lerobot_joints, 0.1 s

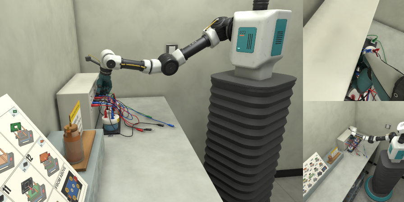R joints 49 25 50 5 -90 116, 589 -506 147, 51 25 -82, -47 -72 -51, 2, tips 14 35 106, 18 58 109, 7 45 62, -10 44 56, -22 42 51. Torso joints 452. Base. Camera 1017 562 512, -56 -76 -33, -80 59 0
{"j1.pos": 48.7, "j2.pos": 24.5, "j3.pos": 50.3, "j4.pos": 5.2, "j5.pos": -90.2, "j6.pos": 115.7, "grip.pos": 2, "thumb_x.pos": 13.8, "thumb_y.pos": 34.8, "thumb_z.pos": 106.0, "index_x.pos": 18.3, "index_y.pos": 58.3, "index_z.pos": 109.0, "middle_x.pos": 6.7, "middle_y.pos": 44.8, "middle_z.pos": 62.2, "ring_x.pos": -10.0, "ring_y.pos": 43.5, "ring_z.pos": 55.8, "little_x.pos": -21.9, "little_y.pos": 42.1, "little_z.pos": 50.6, "t1.pos": 452.1, "forward.pos": 0.0, "left.pos": 0.0, "turn_left.pos": 0.0}

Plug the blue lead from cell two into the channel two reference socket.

{"j1.pos": 47.4, "j2.pos": 25.3, "j3.pos": 53.9, "j4.pos": 6.2, "j5.pos": -92.7, "j6.pos": 115.8, "grip.pos": 11, "thumb_x.pos": 15.8, "thumb_y.pos": 27.8, "thumb_z.pos": 107.0, "index_x.pos": 17.3, "index_y.pos": 65.3, "index_z.pos": 108.0, "middle_x.pos": 6.8, "middle_y.pos": 43.8, "middle_z.pos": 68.2, "ring_x.pos": -10.0, "ring_y.pos": 41.5, "ring_z.pos": 58.8, "little_x.pos": -22.0, "little_y.pos": 40.1, "little_z.pos": 54.6, "t1.pos": 452.1, "forward.pos": 0.2, "left.pos": -0.1, "turn_left.pos": 0.0}
